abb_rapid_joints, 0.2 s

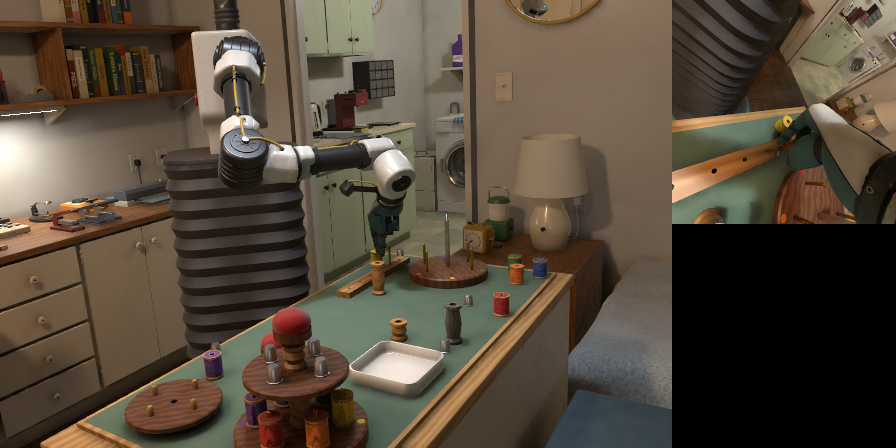R joints -12 53 110 88 -81 -79, 301 -319 74, 0 0 -100, -3 100 0, 0, tips 15 36 125, 17 54 125, 7 44 70, -9 40 62, -21 39 56. Torso joints 446. Base. Camera 17 -1673 479, 13 96 -24, 99 -15 -7
MoveAbsJ [-11.8,53.2,109.6,88.4,-81.5,-79.3], vmax, fine, tool0;
g_MoveTo 0.0;
Set_thumb [14.6,36.5,124.6];
Set_index [16.8,54.1,125.4];
Set_middle [6.7,43.7,69.8];
Set_ring [-9.5,40.4,62.4];
Set_little [-20.9,39.3,56.3];
Set_torso [445.6];
Set_base [0.0,0.0,0.0];

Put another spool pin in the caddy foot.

MoveAbsJ [-12.0,56.3,111.4,90.7,-79.7,-76.7], vmax, fine, tool0;
Set_thumb [16.6,40.5,123.5];
Set_index [17.3,50.6,124.3];
Set_middle [6.7,43.7,69.7];
Set_ring [-9.6,40.5,62.3];
Set_little [-20.6,39.3,56.1];
Set_base [0.0,0.1,0.0];
